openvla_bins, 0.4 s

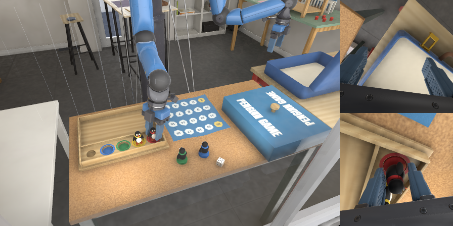R -63 80 855, -12 85 51, 79 39 -47, 39. L 565 -358 1190, 0 77 64, 70 -46 55, 94. Base. Camera 655, 0 -77 -64

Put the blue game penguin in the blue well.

131 100 104 128 128 128 169 128 128 128 128 128 128 255 128 128 128
